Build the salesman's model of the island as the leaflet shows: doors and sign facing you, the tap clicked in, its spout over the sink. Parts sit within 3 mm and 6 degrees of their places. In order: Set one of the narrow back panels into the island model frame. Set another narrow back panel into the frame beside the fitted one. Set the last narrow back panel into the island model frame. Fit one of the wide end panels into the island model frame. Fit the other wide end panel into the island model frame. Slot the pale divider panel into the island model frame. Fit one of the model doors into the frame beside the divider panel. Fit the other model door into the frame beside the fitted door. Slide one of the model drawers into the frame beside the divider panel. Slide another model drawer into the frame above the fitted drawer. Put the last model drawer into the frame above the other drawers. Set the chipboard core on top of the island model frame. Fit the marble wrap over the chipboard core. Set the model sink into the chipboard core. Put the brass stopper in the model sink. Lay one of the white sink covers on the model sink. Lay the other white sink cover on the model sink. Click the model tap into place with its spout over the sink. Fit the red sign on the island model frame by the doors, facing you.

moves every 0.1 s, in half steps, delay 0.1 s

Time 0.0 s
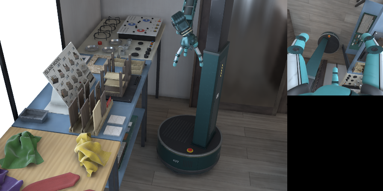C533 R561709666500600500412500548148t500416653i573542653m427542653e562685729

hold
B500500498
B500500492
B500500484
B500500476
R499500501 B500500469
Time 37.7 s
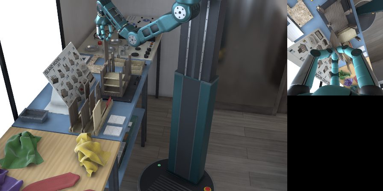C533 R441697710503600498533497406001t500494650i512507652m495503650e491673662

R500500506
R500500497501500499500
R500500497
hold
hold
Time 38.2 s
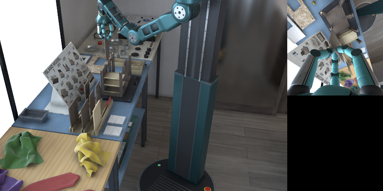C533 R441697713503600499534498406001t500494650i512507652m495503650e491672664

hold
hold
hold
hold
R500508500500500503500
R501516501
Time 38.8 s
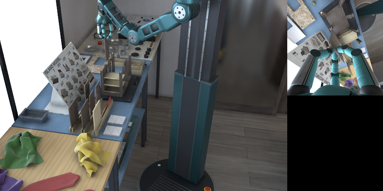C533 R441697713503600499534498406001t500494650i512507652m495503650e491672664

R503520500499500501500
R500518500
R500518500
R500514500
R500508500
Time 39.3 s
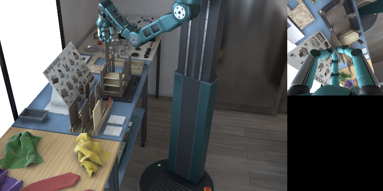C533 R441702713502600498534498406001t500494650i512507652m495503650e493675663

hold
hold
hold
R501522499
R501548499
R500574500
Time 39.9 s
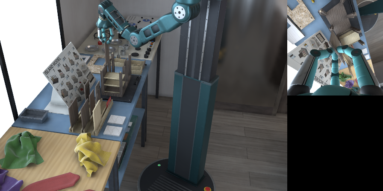C533 R441704713502600498534498406001t500494650i512507652m495503650e494676662

R500590500
R500598500
R500596500501500501500
R501580499
R500558497
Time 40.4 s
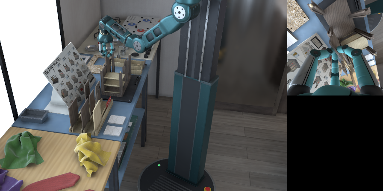C533 R441728713502600498534497406001t500494650i512507652m495503650e498682659

R500538497
R500524500t500521486i470483476m527485477
Rt500513491i477487484m519489485
R500502500t500499498i492496495m503499496
Rt500488502i504502500m490506502
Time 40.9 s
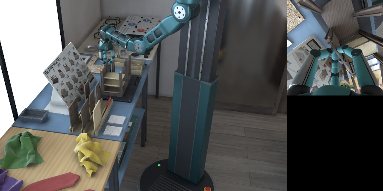C533 R441738713502600498534498406001t500494650i512507652m495503650e499684658

Rt500488503i505503501m488507503
Rt500489503i505503501m487507503
Rt500496501m493504502
Ri501501500m499501500
hold
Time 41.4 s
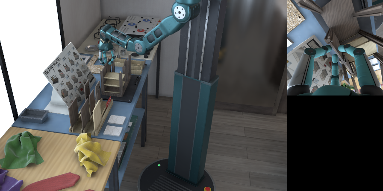C533 R441738713501600498534498406024t500480653i517510652m482510653e499684658

hold
R500480500
R501462499t500497500i502501500m498501500
R499464493
R499476482
R493482456
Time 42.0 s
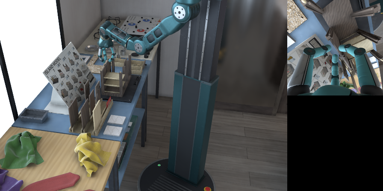C533 R441733713501600499534498406026t500478653i518511652m482511652e499684658

R488486431
R485492411500500500500
R482498400
R482500397
R482500397500500500500
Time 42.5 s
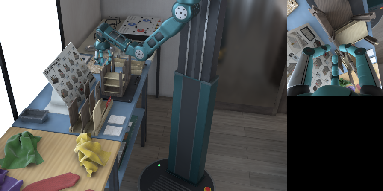C533 R438730693501600499534499406028t500477653i519511652m481511652e500689647

R483502398
R482504400
R482506400500500500500
R481508398
R482512397
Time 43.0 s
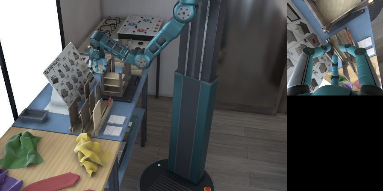C533 R433730665500600500534500406028t500477653i519511652m481511652e500693634

R483514398
R483516401
R483516409
R488512428500500500500
R490508450
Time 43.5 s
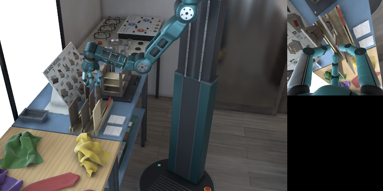C533 R429734638501600500534500406028t500477653i519511652m481511652e498693622

R494504475
R499500493499500501500
hold
hold
hold
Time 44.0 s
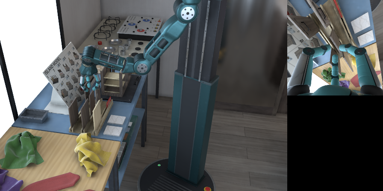C533 R427735631500600500533500406028t500477653i519511652m481511652e498692619

hold
R500518503
R501536504
R501542504
R500536500501500501500
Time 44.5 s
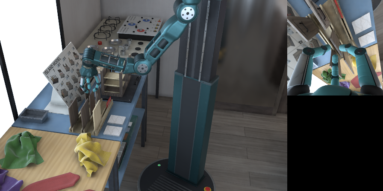C533 R427739632500600500534500406028t500477653i519511652m481511652e498693619

R500522500
hold
R500500500
Rt500504500i498499500m502499500
Rt500506500i496498500m504497500
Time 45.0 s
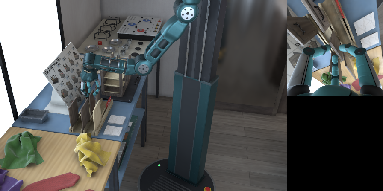C533 R427744632500600500534500406028t500477653i519511652m481511652e499693619

Rt500506500
Rt500506500i496498500m504497500
Rt500506500i496498500m505497500
Rt500506500i496498500
Rt500506500i496497500m505497500
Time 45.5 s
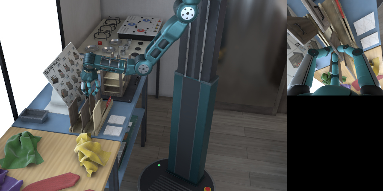C533 R427744632500600500534500406013t500487653i514508653m487508653e499693619

Rt500506500i495497500m505497500
Rt500500499i500500499m505497500
Ri500500499m505497500
Rt500503499i496498498m502499499
Rt500513494i484491491m513493491
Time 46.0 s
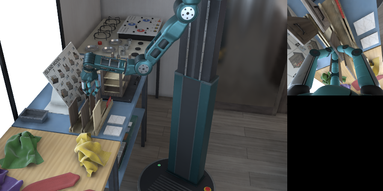C533 R427744632500600500534500406007t500490652i514508653m492504653e499693619

Rt500522488i472484482m523487481
Rt500527482i466480473m530483473
hold
Rt500525483
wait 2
R500480500
R500458500
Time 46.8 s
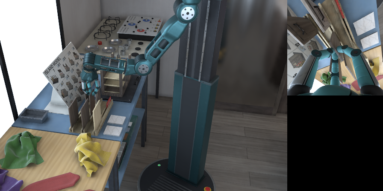C533 R427744632500600500534500406000t500494652i512507652m494503651e499693619

R500442500
R500432500
R500414500
R500400500500500497500
R500396500
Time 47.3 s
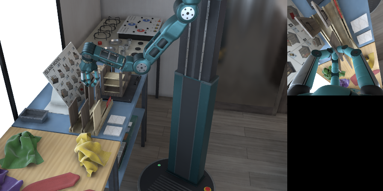C533 R427727632499600500533501406000t500494652i512507652m494503651e496691619

R500396500
R501406510
R504420521499498499500
R507436535500490497500
R508452548501486499500
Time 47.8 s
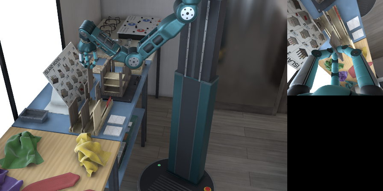C533 R428701634500600500534500406000t500494652i512507652m494503651e487683620

R511470565500494500500
R515482581500506500500
R517494593501510499500
R518502600501510499500
R518504603
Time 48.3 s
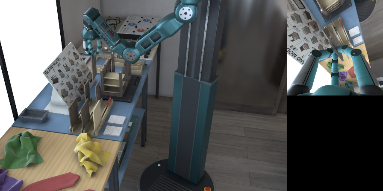C533 R431694653501600501536500407000t500494652i512507652m494503651e485681630

R521504603
R521504603500500500500
R518504603
R518502603501500499500
R518502603
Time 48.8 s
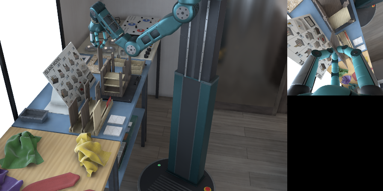C533 R436695682502600500533499406000t500494652i512507652m494503651e488679646

R518504603
R519504602
R521502603
R521502603
R518502600
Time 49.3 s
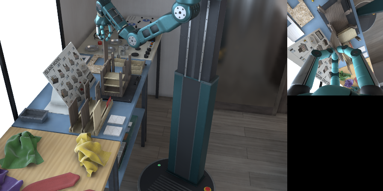C533 R441696710503600500533499406000t500494652i512507652m494503651e491674662

R517502593501500499500
R514502574
R508502551
R504500524
R501498507
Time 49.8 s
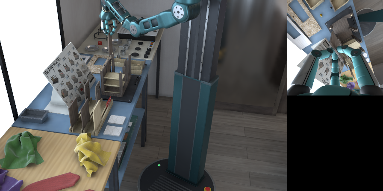C533 R445697733504600500533499406000t500494652i512507652m494503651e493664674

hold
hold
hold
hold
hold
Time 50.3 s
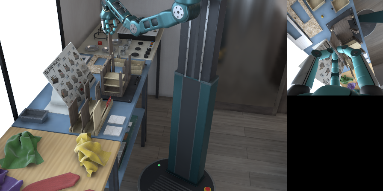C533 R445697734503600501533500406000t500494652i512507652m494503651e493664674

R500500497
hold
hold
hold
hold
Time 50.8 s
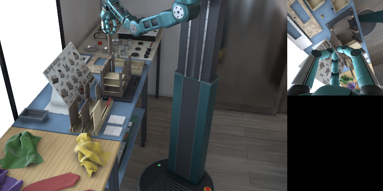C533 R445697733504600501533500406000t500494652i512507652m494503651e493664674

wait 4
R500508500499500501500
R501516501500500503500
R501520501
R500518500
R501518499
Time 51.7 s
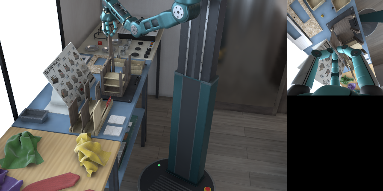C533 R445700734502600501533500406000t500494652i512507652m494503651e494665674

R501516499
R500508500
hold
hold
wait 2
R499522499
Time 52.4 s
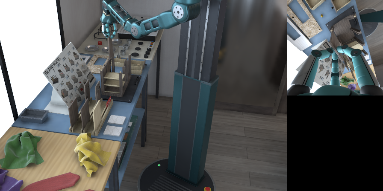C533 R445703734502600501533500406000t500494652i512507652m494503651e495667673

R499548499
R501574499
R501592499
R500598500
R500596500
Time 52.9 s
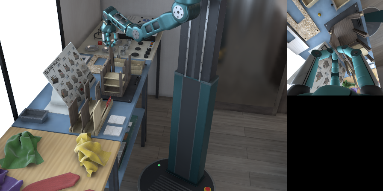C533 R445720733503600500533500406000t500494652i512507652m494503651e496671671

R500578500
R501560499
R500538500
R500522500i468481474m528484475
R500510500t500516489i475486482m520488483
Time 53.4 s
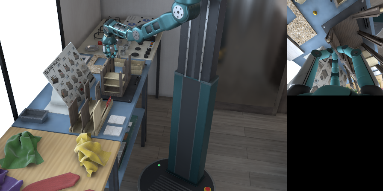C533 R445738733503600501533500406000t500494652i512507652m494503651e497672671

Rt500500497i491495494m503498495
Rt500488501i504502500m490506501
Rt500486501i505503500m489506502
Rt500487502i505503500m488507503
Rt500494501m494504502
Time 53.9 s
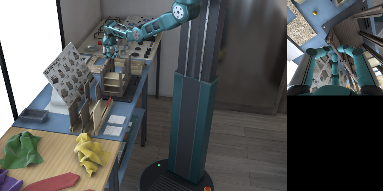C533 R445738733502600501533500406017t500482652i515509652m486508652e497671671

Rt500499500i501501500m498501500
Rt500502500
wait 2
R499480501
R496460501500498500500t500497500i502501500m498501500
R483456500500494500500
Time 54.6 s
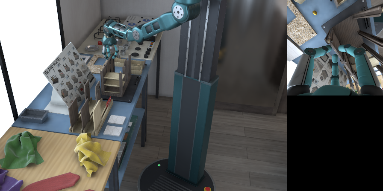C533 R445737734502600501533500406023t500481653i517510652m483510652e497672671

R473466496500490500500
R468472481500486500500
R466478460499482499500
R466486432499480501500
R468496408499478501500
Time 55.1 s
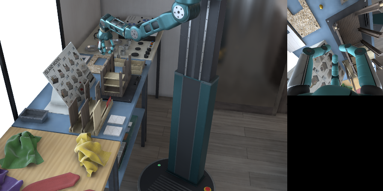C533 R438728729503600501543500410027t500478653i519511652m481511652e494670669

R472504395500476500500
R474506391500476500500
R476508391497476500500
R476508394497476500500
R475508392500476500500
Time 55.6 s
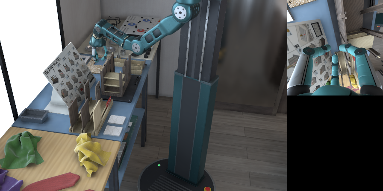C533 R430728702501600501562500422027t500478653i519511652m481511652e496683654

R475508392500478500500
R476508391497478500500
R476508391497476500500
R475508390499476501500
R475508392499478501500
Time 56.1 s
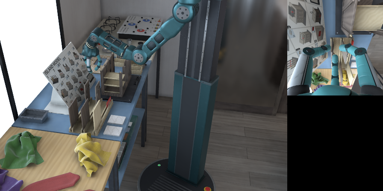C533 R424730672501600501578500437027t500478653i519511652m481511652e497690640

R475508392500478500500
R475508392500476500500
R475508390497476500500
R475508392497478500500
R475506392499478501500
